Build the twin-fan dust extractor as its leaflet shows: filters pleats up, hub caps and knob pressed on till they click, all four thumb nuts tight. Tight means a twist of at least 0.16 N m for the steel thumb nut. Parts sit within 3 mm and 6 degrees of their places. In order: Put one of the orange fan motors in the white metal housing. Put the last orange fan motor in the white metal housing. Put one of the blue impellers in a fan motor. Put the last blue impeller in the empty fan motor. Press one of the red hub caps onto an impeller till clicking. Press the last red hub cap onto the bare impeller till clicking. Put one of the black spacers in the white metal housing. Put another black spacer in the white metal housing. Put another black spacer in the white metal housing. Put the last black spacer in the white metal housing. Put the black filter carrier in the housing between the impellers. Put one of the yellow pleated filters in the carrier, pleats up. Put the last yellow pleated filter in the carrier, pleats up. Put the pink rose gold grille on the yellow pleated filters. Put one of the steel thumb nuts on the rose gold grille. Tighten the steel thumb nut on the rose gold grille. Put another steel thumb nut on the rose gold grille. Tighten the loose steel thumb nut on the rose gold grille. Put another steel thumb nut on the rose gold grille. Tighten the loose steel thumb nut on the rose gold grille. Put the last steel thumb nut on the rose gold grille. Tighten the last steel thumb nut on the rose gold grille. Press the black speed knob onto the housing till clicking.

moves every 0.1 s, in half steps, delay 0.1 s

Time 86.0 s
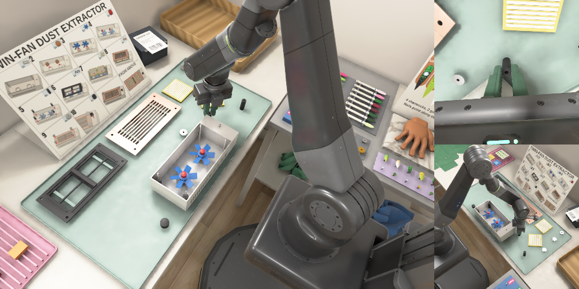C555 R520688411500600500592500539014e536549367

R501460498
R501434496
R501418498
R501412498
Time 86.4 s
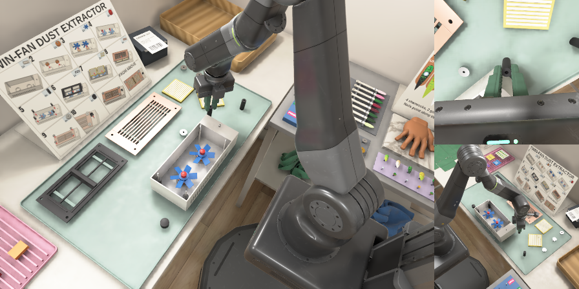C555 R520677411500600500592500539014e540545362

R499416496
R496432482
R491450465
R483474447
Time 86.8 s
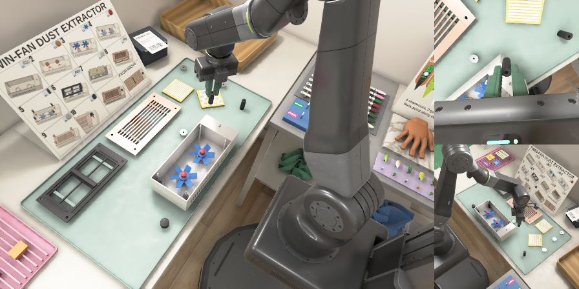C555 R519661408500600500592500539014e548536352

R479494435
R479506435
R482510443
R486508457
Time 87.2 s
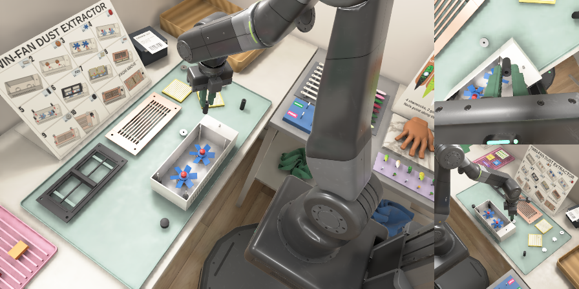C555 R514660395500600500592500539014e548533344

R492504469
R495502483
hold
hold
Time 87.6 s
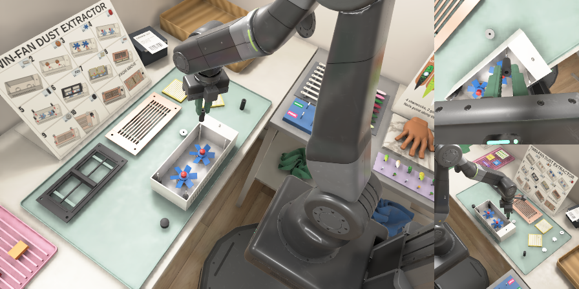C555 R512661390500600500592500539014e547532341

hold
hold
R503514499
R503528499
R501530498
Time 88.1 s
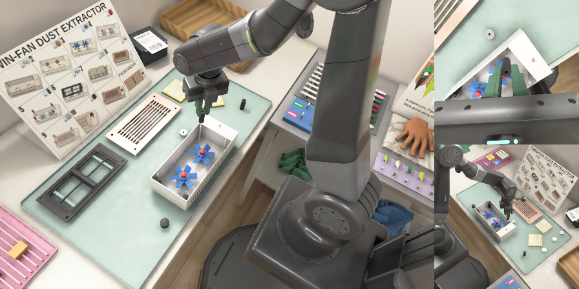C555 R513664390500600500592500539014e547533342

R500522500
hold
R503502499
hold
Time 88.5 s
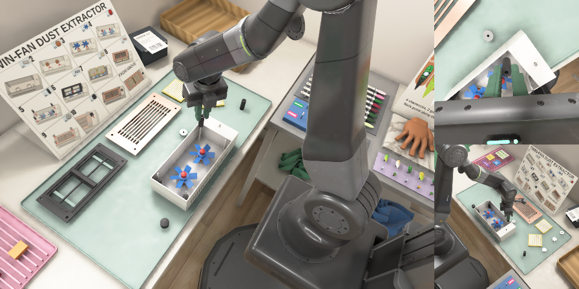C555 R512668390500600500592500539014e544535344

R501498498
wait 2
R501514498
R501532498
R500542500
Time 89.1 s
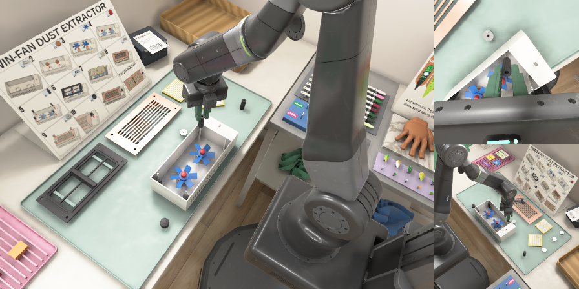C555 R512669390500600500592500539014e543535345

R502542501
R503534499
R503522499
R501510498
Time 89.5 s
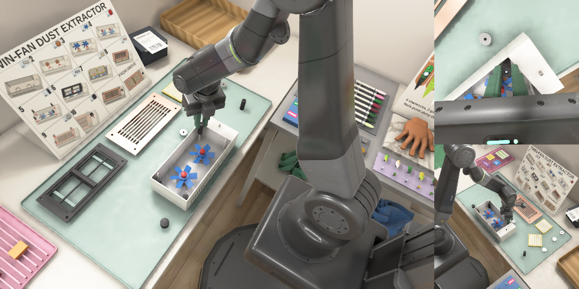C555 R512678390500600500592500539014e537540349

R501502498
hold
hold
R503498499500500500510
hold
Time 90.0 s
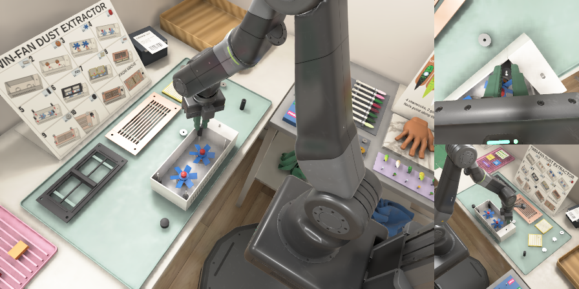C555 R512679390500600500592500539014e536540350

hold
hold
hold
hold
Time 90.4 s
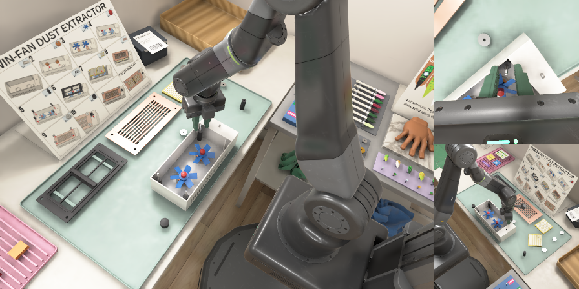C555 R513679390500600500592500539024e536540350

hold
hold
R501480498
R503460499500500500508
R512450508
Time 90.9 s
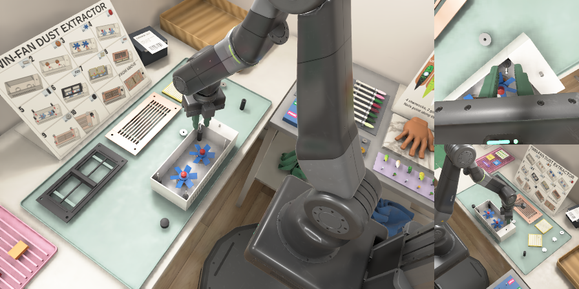C555 R512676390500600500592500539024e537540349

R522452521
R537470539
R553490553
R564506565
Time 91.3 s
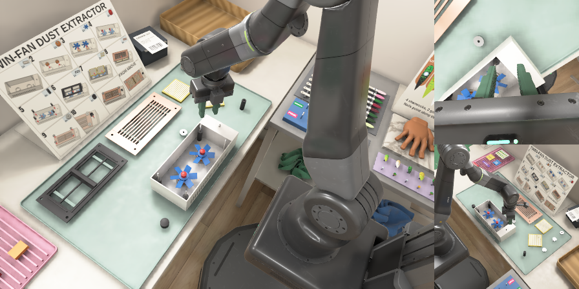C555 R519668397500600500592500539032e545535347

R569514569
R571522570
R569526569
R566528566
